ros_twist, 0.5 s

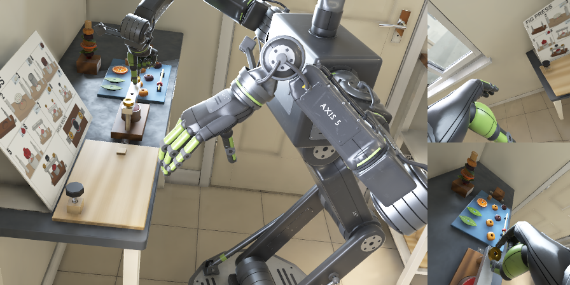R 415 -326 125, 1 -2 -100, -37 -93 1, 14, tips 13 26 124, 16 65 125, 7 44 66, -10 41 59, -22 40 53. L 407 360 325, 0 -1 -100, -100 0 0, 96, tips 15 12 123, 21 -106 124, 4 -106 125, -13 -107 122, -28 -104 102. Base. Camera 613 987 806, -28 -78 -56, -96 26 13

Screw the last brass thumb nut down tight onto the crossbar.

right_twist: {linear: {x: 0.001, y: 0.001, z: 0.000}, angular: {x: -0.01, y: 0.00, z: -0.81}}
right_gripper: {position: 0.000}
right_thumb: {thumb_x: 0.004, thumb_y: 0.001, thumb_z: 0.000}
right_index: {index_x: 0.000, index_y: 0.000, index_z: 0.000}
right_middle: {middle_x: 0.000, middle_y: 0.002, middle_z: -0.003}
right_ring: {ring_x: 0.000, ring_y: 0.001, ring_z: -0.002}
right_little: {little_x: -0.001, little_y: 0.002, little_z: -0.003}
left_twist: {linear: {x: 0.000, y: -0.001, z: 0.000}, angular: {x: 0.00, y: 0.00, z: 0.00}}
left_gripper: {position: 0.096}
left_thumb: {thumb_x: 0.000, thumb_y: 0.000, thumb_z: 0.000}
left_index: {index_x: 0.000, index_y: 0.000, index_z: 0.000}
left_middle: {middle_x: 0.000, middle_y: 0.000, middle_z: 0.000}
left_ring: {ring_x: 0.000, ring_y: 0.000, ring_z: 0.000}
left_little: {little_x: 0.000, little_y: 0.000, little_z: 0.000}
cmd_vel: {linear: {x: 0.000, y: 0.000}, angular: {z: 0.000}}
